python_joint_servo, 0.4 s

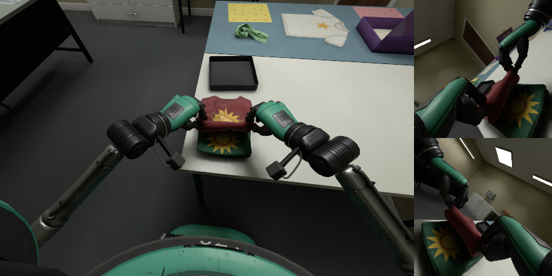R joints -3 36 -19 134 26 -40 5, 435 -77 896, 42 29 -86, 70 50 51, 2, tips 15 39 124, 16 57 126, 3 53 127, -13 47 122, -27 49 109. L joints -3 33 -20 134 22 -41 6, 435 65 897, 43 -30 -85, -71 48 -52, 3, tips 15 -36 124, 21 -54 127, 5 -53 127, -13 -47 122, -28 -49 109. Torso joints 257. Base. Head 6 51. Camera 121 8 1297, 53 7 -84, 11 -99 -1
right.servo_j([-0.060, 0.633, -0.325, 2.342, 0.453, -0.700, 0.090])
right.gripper.move(0.002)
right.move_thumb(0.015, 0.039, 0.124)
right.move_index(0.016, 0.057, 0.126)
right.move_middle(0.003, 0.053, 0.127)
right.move_ring(-0.013, 0.047, 0.122)
right.move_little(-0.027, 0.049, 0.109)
left.servo_j([-0.054, 0.578, -0.355, 2.341, 0.387, -0.715, 0.112])
left.gripper.move(0.003)
left.move_thumb(0.015, -0.036, 0.124)
left.move_index(0.021, -0.054, 0.127)
left.move_middle(0.005, -0.053, 0.127)
left.move_ring(-0.013, -0.047, 0.122)
left.move_little(-0.028, -0.049, 0.109)
torso.move(0.257)
base.move(0.000, 0.000, 0.000)
head.move(0.110, 0.892)

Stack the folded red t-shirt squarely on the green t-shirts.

right.servo_j([-0.190, 0.645, -0.318, 2.336, 0.414, -0.546, 0.063])
right.gripper.move(0.000)
right.move_thumb(0.019, 0.070, 0.110)
right.move_index(0.019, 0.037, 0.118)
right.move_middle(0.005, 0.040, 0.120)
right.move_little(-0.027, 0.050, 0.109)
left.servo_j([-0.179, 0.594, -0.350, 2.330, 0.348, -0.555, 0.087])
left.gripper.move(0.000)
left.move_thumb(0.019, -0.067, 0.110)
left.move_index(0.019, -0.030, 0.116)
left.move_middle(0.005, -0.042, 0.121)
left.move_ring(-0.013, -0.048, 0.122)
